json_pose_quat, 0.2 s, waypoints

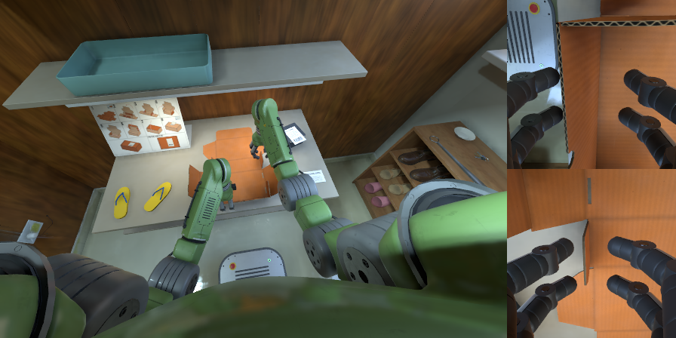R 575 -119 126, -2 0 -100, -2 100 1, 27, tips 18 -22 147, 18 21 147, -18 21 147, -18 -21 147. L 386 65 73, 0 -1 -100, 100 0 0, 51, tips 18 33 146, 18 -34 147, -18 -33 146, -18 33 147. Base. Camera 101 -10 789, 51 -7 -86, -14 -99 0
{"right": {"position": [0.575, -0.119, 0.126], "rotation": [0.008, 0.008, -1.000, -0.002], "gripper": 0.027, "thumb": [0.018, -0.022, 0.147], "index": [0.018, 0.021, 0.147], "middle": [-0.018, 0.021, 0.147], "ring": [-0.018, -0.021, 0.147]}, "left": {"position": [0.386, 0.065, 0.073], "rotation": [0.002, 0.708, 0.706, -0.001], "gripper": 0.051, "thumb": [0.018, 0.033, 0.146], "index": [0.018, -0.034, 0.147], "middle": [-0.018, -0.033, 0.146], "ring": [-0.018, 0.033, 0.147]}, "base": [0.000, 0.000, 0.000]}

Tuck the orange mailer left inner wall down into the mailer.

{"right": {"position": [0.580, -0.124, 0.097], "rotation": [0.002, 0.007, -1.000, -0.002], "gripper": 0.028, "index": [0.018, 0.022, 0.147], "middle": [-0.018, 0.023, 0.147], "ring": [-0.018, -0.023, 0.147]}, "left": {"position": [0.399, 0.058, 0.103], "gripper": 0.058, "thumb": [0.018, 0.037, 0.146], "index": [0.018, -0.038, 0.146], "middle": [-0.018, -0.037, 0.146], "ring": [-0.018, 0.037, 0.146]}}
